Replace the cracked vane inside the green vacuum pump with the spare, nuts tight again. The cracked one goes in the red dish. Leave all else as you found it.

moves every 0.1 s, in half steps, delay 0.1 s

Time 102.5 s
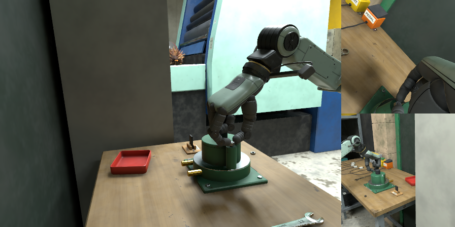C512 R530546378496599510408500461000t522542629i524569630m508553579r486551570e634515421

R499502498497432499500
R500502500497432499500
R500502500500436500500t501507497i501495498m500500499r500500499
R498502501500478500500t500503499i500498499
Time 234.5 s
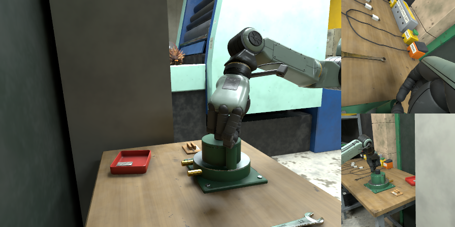C512 R530546378491599506446500416000t523542628i524569630m508552583r487549574e627512426

R500502500499564498500
R500502500500568500500t500506498i501494497m500501497r500501497
R500502500500568500500
R500504500500568500500
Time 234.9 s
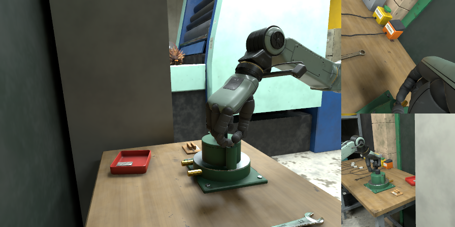C512 R530546378494599508415500447000t522542628i524569631m508553579r487550571e632514424

R500504500502568499500t500507497i501493496m500501498r500501498
R500504500503568501500
R500504500501570502500
R500502500500538500500t501504499i501496499
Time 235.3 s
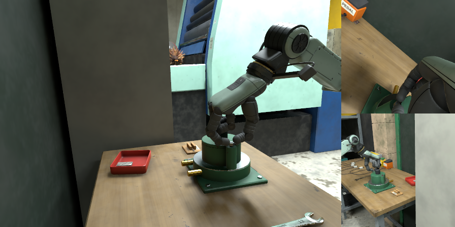C512 R531546379500600510400499503000t522542628i524569631m508554577r487551568e633513416

R498502501502480499500t500500501i500500501m500499501r500499501
R498502501502442499500t500499500i500501500
R500504500500432500500t500499500
R500504500500432500500i500502499
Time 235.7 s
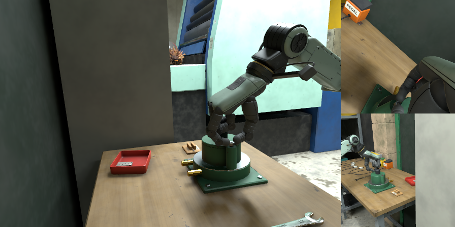C512 R530546379498599510402500479001t522541629i524570631m508553578r487550569e634514419

R500502500500432500500t500498500i500502500
R499500498500432500500t500503499i500497499m500499511r500498510
R499500498499432498500t500505499i500495499m500499509r500498508
R498500501499430498500m500500505r500500504
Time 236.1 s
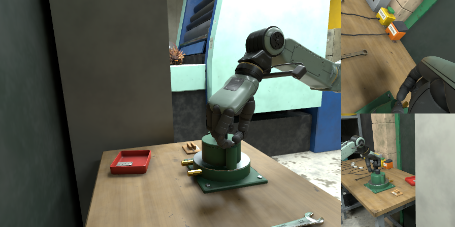C512 R530546378493599508430501429000t523541628i524570630m508552586r487548577e630514425

R498500501497442499500i501496498m500501498r500501498
R497500499497470499500t500505498m500500497r500500497
Ri501495497m500500496r500500497
R499500498500498500500r500501497
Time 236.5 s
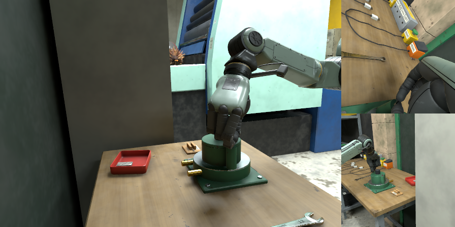C512 R530546378491599505451500413000t523542628i524569631m508552583r487549574e626511426

Rm500500497r500501497
R499502498500510500500t500506498i501494497m500501497r500501497
R498502501500536500500
R498502501500558500500t500507497i501493496m500501497r500501498
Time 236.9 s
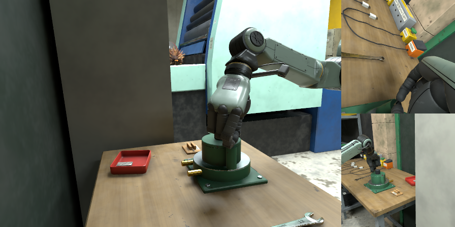C512 R530546378491599506441500419000t523542628i524569631m508553579r487550570e628513426

R498502501500568500500
R498502501500568500500m500500498r500501498
R498502501500568500500
R498502501500568500500
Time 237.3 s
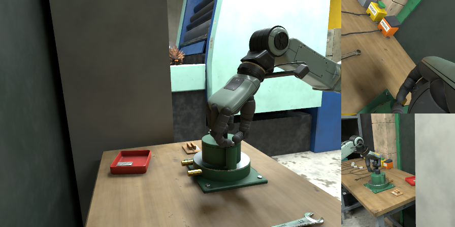C512 R530546379496600509409500459000t523542628i524569631m508553577r487551568e634515422

R498502501501568502500
R500502500503568501500
R498502501502556499500t500505498i501495497
R498502501500506500500t500501499i500498499
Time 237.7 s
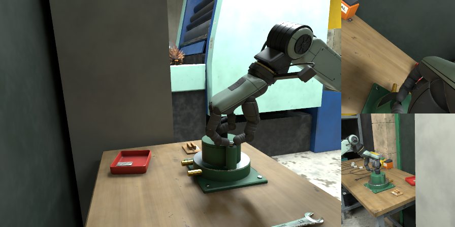C512 R531546379501599510400500507000t523542628i524569631m508553576r487551568e633513416

R500502500500454500500t500499500i500501500
R498502501502432499500
R498502501500430500500t500499500i500502500
R500502500500432500500t500499500i500502500
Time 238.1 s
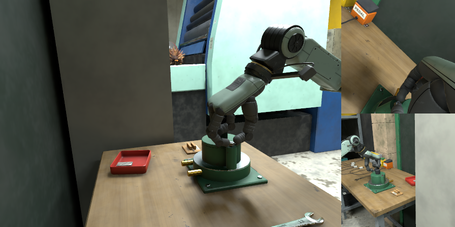C512 R530546379496599510406500466002t523541628i524570631m508553576r487551568e634515421

R500500500500432500500t499500500i500498500m500499513r500497512
R500500500499430498500i500495500
R500500500499430498500
R500500500497434499500t500501500i500499499
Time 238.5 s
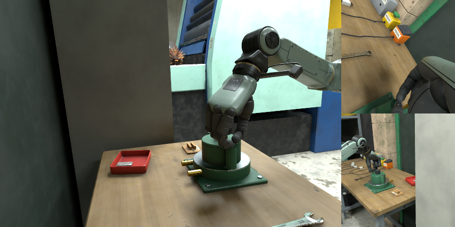C512 R530546378492599508431501428001t523540628i524569631m508552588r487548579e631514424

R500500500497458499500t500504499i500497498m500500499r500500499
R500500500498488501500t501507498i501495497m500500496r500500496
R500500500500522500500t500508497i501494497
R501500502500552500500t500505498i501496498m500500496r500500496
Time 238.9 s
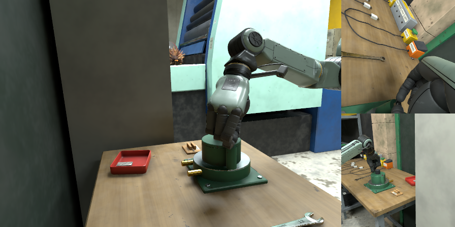C512 R530546378491599506444500417000t523541628i524569631m508552586r487548576e627512426

R501500502500564500500t500504498m500500496r500500497
R500500500500566500500t501505498m500500496r500500497
R500502500500568500500i501494497m500500496r500501497
R501502502500568500500t501506497i501494496m500500496r500501497
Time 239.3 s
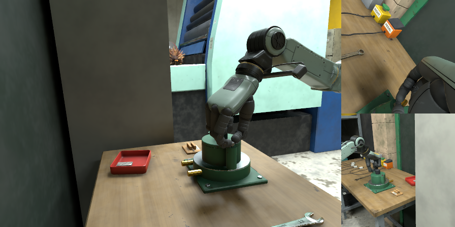C512 R530546379495599509414500449000t522542628i525569631m508552582r487548573e632514424

R500502500501568502500m500500496r500501497
R500502500503568501500i501493496r500501497
R500500500502568499500t501506498i501494497m500501498
R500500500500528500500t501503499i501497499m500501500r500500499
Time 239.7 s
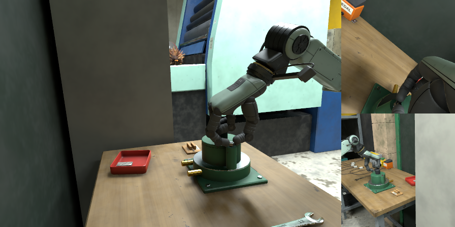C512 R530546379500599510400500499000t522542628i524569630m508552577r487550569e634514418

R500500500501470502500t500499500i501500500m500500501r500499502
R500502500502438499500i500501500m500499502
R500502500500430500500t500499500
R500502500500430500500t500498500i499502500
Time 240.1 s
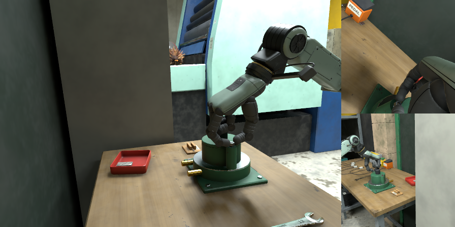C512 R530546379498599511403500477001t522541628i525570631m508552578r487549571e634514419

R500500500500432500500t500500501i499500500m500500503r500500503
R499500498499432498500t500503500i500497499m500500510r500499508
R500500500499432498500t501507498i501494497m500500506r500500505
R500500500497432499500m500501500r500501499
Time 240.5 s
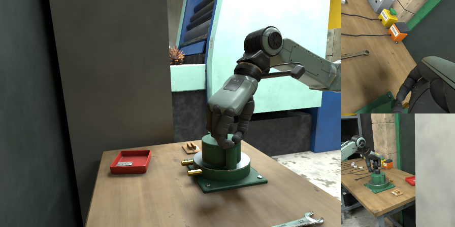C512 R530546378492599508432501427000t523541628i524569631m508552586r487548577e630513425

R498500501498446501500t500505498m500500496r500500497
Ri501494497m500500496r500500497
R500500500499510498500t499505498m500500496r500501497
R500500500499542498500t499506498i501493497r500501497
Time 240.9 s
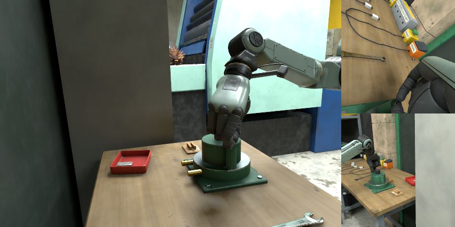C512 R530546378490599505449500414000t523542628i524569631m508552582r487549573e626512426

R498502501500560500500t500506498m500500497r500501497
R498502501500566500500t500504499i501495498m500501497r500501497
R498502501500568500500t500505498i501494497r500501497
R500502500500568500500m500501498r500501498
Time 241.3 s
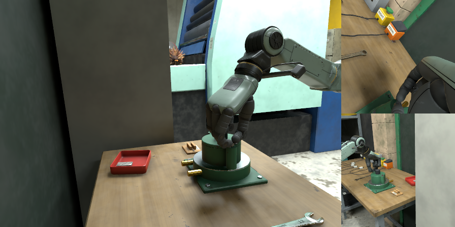C512 R530546378495600509413500450000t523542628i524569631m508553577r486551569e633515423

R501502502500566500500t500507497i501493496
R501502502503568501500r500501499
R500502500503570501500t500506498
R500502500500546500500t500504499i501495498
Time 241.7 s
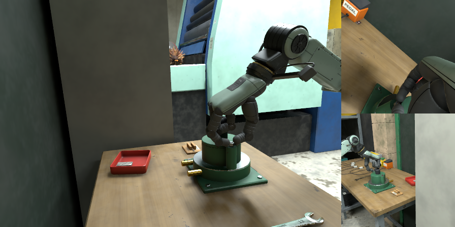C512 R531546379500599510400500501000t522542628i524569631m508554576r486552567e633513417

R500502500500492500500t500501500i500499500r500499501
R498502501502448499500t500499500i500501500
R498502501500432500500
R500502500500430500500t500498500i500502500
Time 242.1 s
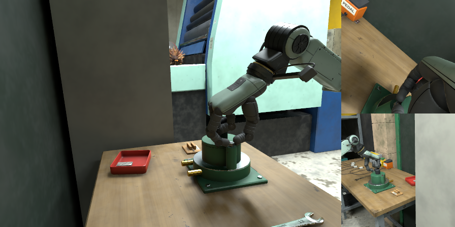C512 R530546379498599511402500483001t522541628i524570631m508554576r486551568e634514418

R499502498500430500500
R499500498497430499500t500502500i500497499m500499513r500497511
R499498498497430499500t500505499i501494498m500499511r500498509
R500498500499430498500i501495498m500500506r500499505
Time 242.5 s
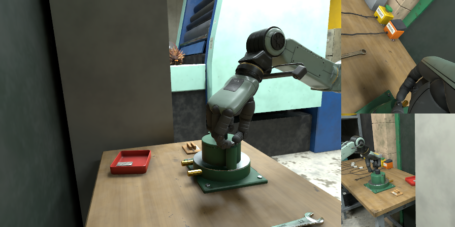C512 R530547378493599509424500435001t523541628i524570631m508552583r487549574e632514424

R500500500497438499500m500500498r500501498
R499500498498464501500t500504498i501495497m500500496r500500497
R499500498498488501500t500505498m500500496r500500497
Ri501494497m500500497r500501497
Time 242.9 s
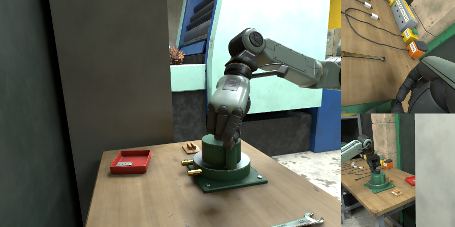C512 R530547378490599505451500413000t523541628i524569631m508553582r487549574e626512426

Rt500506498m500500497r500501497
R498500501500506500500t500507497i501493496m500500497r500501497
R498500501502530499500
R498500501500556500500m500501497r500501497
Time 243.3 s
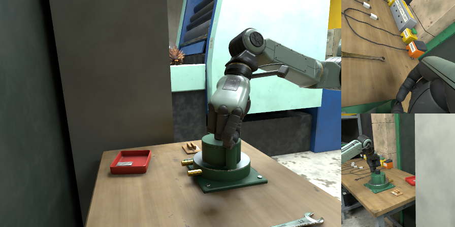C512 R530546378491599506447500415000t523542628i524569631m508553579r487550570e626512426

R498500501500566500500
R498500501500566500500
R498500501500566500500
R498502501500568500500
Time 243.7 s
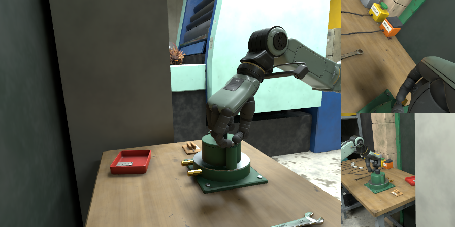C512 R530546378496599509410500457001t523542628i524569631m508554577r486551568e633515422

R499502503500568500500
R499500503501568502500
R499500503501562502500t500506498i501494497m500500499r500501499
R498500501500516500500t500502499i501498499r500501500
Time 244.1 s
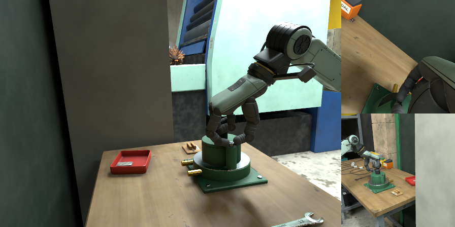C512 R530546379500599510400500501001t523541628i524569631m508554577r486551568e634514417

R498500501500462500500t500499500i500501500m500500501r500499500
R498502501500436500500m500500501r500499501
R500502500500430500500t500499500
R499502498500430500500t500498500i500502500
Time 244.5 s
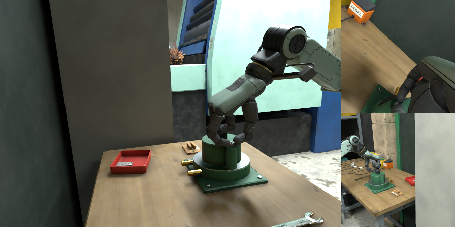C512 R530547379496599510405500469002t523541628i524570631m508554577r486551568e634515421

R499500498499430498500t499501501i500499500m500499510r500498509
R502498499499430498500t499501500m499499513r500498511
R500498500497430499500t499504499i500496498m499499509r500499508
R500500500497432499500t500506497i501494497m500500499r500501500
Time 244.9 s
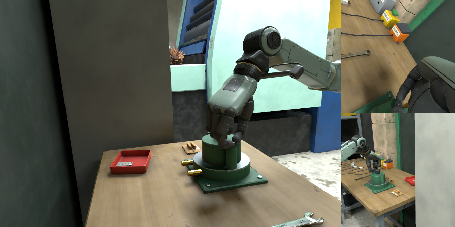C512 R530547378492599508434501425001t522541628i524570631m508552588r487549578e629513425

R499500498498452501500t501508497i502493496r500500496
Rm500500496
R500500500497516499500m500500496r500500497
R500500500499548498500m500500496r500500497
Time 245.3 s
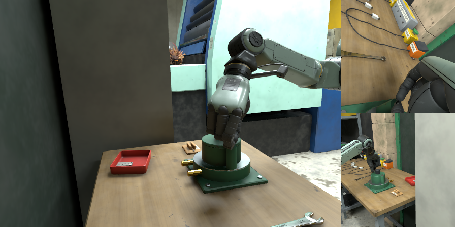C512 R530547378491599506446500416000t523542628i525570631m508552583r487549574e627512426

R500500500500564500500m500500496r500501497
R500500500500566500500i500493496m500500496r500501497
R500500500500566500500
R500500500501568502500m500501497r500501497
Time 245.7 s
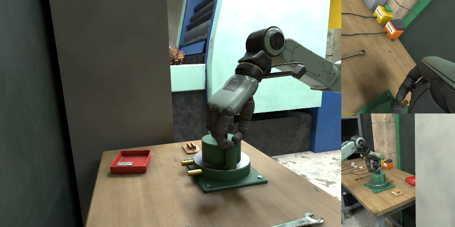C512 R530547379495600509415500447000t523542628i524570631m508552579r487550571e632514424

R500500500501568502500
R498500501500568500500
R498500501500568500500m500501499r500501499
Rt500503499i501497498
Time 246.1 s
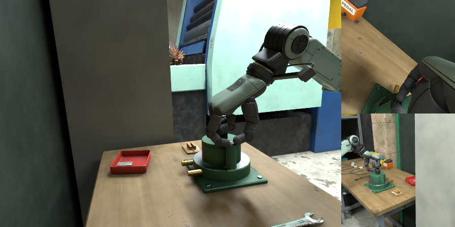C512 R531547379500600510400500503000t523542628i524569631m508554576r486551568e633513416

R499502498503482501500t499500500i500501500m500500501r500500501
R499502498500442500500t500499500m500499501r500499501
R498502501500430500500
R498502501500430500500t500499500i499502500
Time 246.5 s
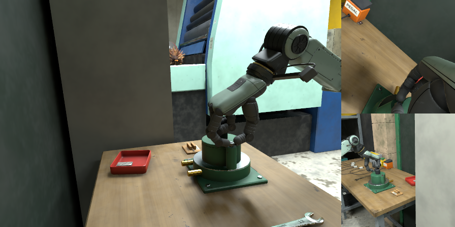C512 R530547379498599510402500480001t523541628i524570630m508553577r487551569e634514419

R500500500499430498500t500498500
R500500500499430498500t499503499i500498499m500499512r500498511
R500500500498432501500t500505499i501495499m500499510r500498508
R500500500498432501500m500500505r500500504
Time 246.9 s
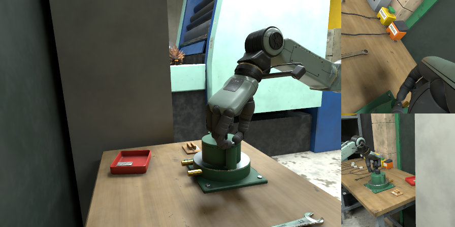C512 R530547378492599508430500429000t523541628i524570630m508552586r487548576e631514425

R497498499497442499500i501496499m500501498r500501498
R497498499497468499500i501496498m500500497r500500497
R497500499499500498500t499504498m500500497r500500497
R497502499500534500500m500500497r500501497
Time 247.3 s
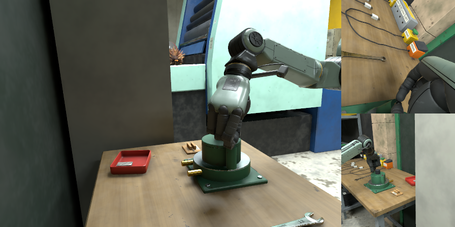C512 R530547378491599506448500414000t523542628i525569631m508552583r487549574e626512426

R498502501500558500500m500500497
R498502501500566500500i500496498m500501497r500501498
R498502501500568500500t500505498i500495497
R498502501499568503500
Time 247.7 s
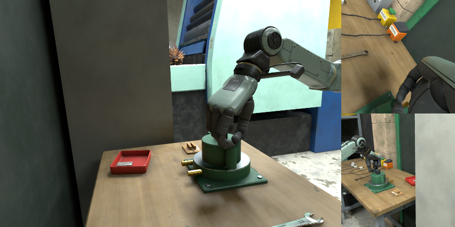C512 R530547378495599509415501448000t523542628i524569630m508553579r487550571e633515423

R498502501501568502500t500507498i501494497m500500498r500501498
R498502501500568500500
R498502501500568500500
R499502503500556500500t501505498i501495497r500500499
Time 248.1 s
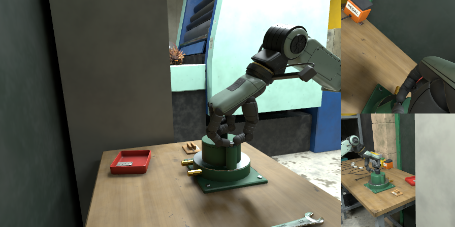C512 R531546379500600510400500498000t522542628i524569631m508553577r486551569e633514417

R498502501500504500500t500501499i500499499r500500501
R498502501502454499500t500499500i500501500m500500501
R498502501502432499500
R500502500500430500500t500499500i500502500
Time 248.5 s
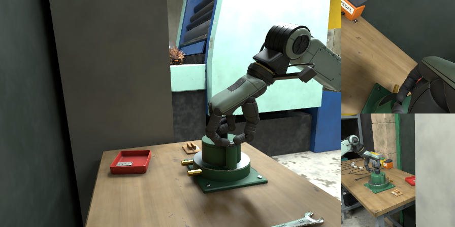C512 R530547379499599511401500485001t523541628i524570630m508553578r486551570e634514418

R499500498498430501500t500498500
R499500498498430501500t500501501i500499500m500499511r500497510
R499500498497430499500t500504499i501496498m500499509r500497508
R500500500499432498500t500505499i501496499m500500505r500499504
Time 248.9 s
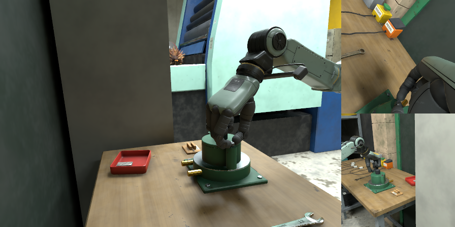C512 R530547378493599509422500437002t523540628i524571630m508552584r487549575e633515423

R500500500499434498500m500501498r500501498
R499500498497456499500i500496499m500500497r500500497
Rt500504499i500496498m500500496r500500497
Rm500500496r500500497
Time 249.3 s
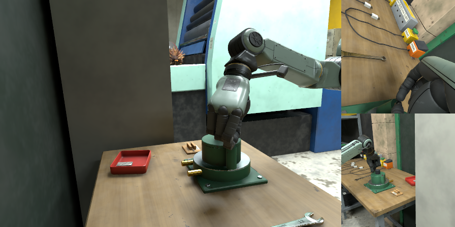C512 R530547378491599505451500413000t523542628i524569630m508552584r487549575e626512426

Rr500501497
R499500498500502500500m500500498
R498500501500524500500r500501498
R498502501500552500500
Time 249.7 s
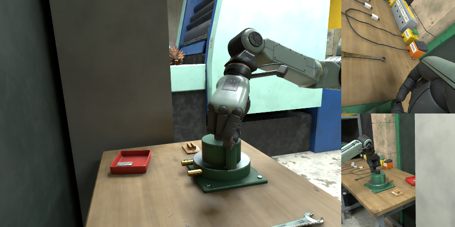C512 R530547378491599506444500417000t523542628i524569630m508553580r486550571e627512426

R500502500500566500500
R500502500500568500500t500505498i501495498m500501499
R498502501501568502500
R498502501501566502500t500506498i501493497m500501498r500501498
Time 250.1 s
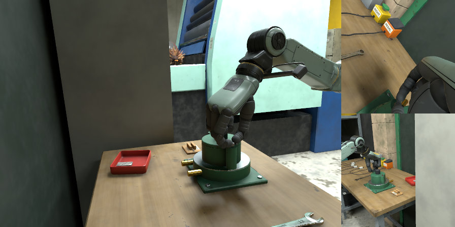C512 R530546378495599509411500455000t523542628i524569630m508553579r486550571e633515422

R498502501500568500500t500507497m500500498
R499502503500570500500m500500497r500501498
R501502502503568501500i501494497
R500502500503526501500t500503499i500497499m500501500
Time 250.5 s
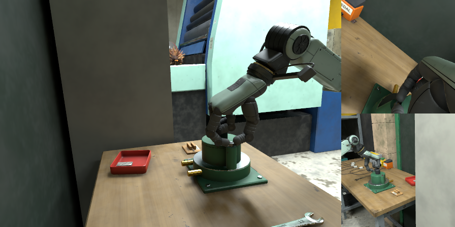C512 R531546379500599510400500506000t523542628i524569631m508554576r486552568e633513416

R500502500500468500500t500499500i500500499m500500502r500500501
R498502501499438498500i500501500
R498502501500430500500t500499500i500501500
R500502500500430500500t500498500i500502500
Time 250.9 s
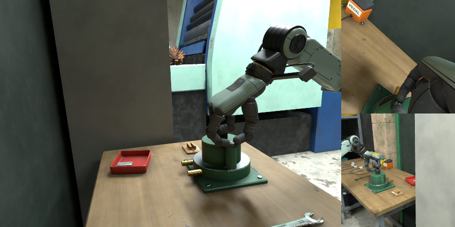C512 R530547379497599510404500471002t523541628i524570630m508554578r486552569e634515420

R499502498500430500500t499500500i500501500m500499503r500498503
R499500498497430499500t500503499i501497499m500499510r500497510
R500498500497432499500t500505499i501495499m500499507r500498507
R500498500498432501500m500500503r500500502
